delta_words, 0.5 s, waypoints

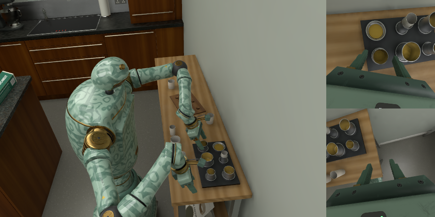R 67 869 604, 36 93 3, 7 0 -100, 50. L 152 962 924, 43 90 -12, -27 0 -96, 71. Base. Camera 1028, -4 62 79, 100 6 0

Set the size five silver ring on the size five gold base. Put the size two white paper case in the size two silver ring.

R left 20 down 10 away 90 ccw 6 L left 10 up 60 away 80 tipaway 0 B500499499
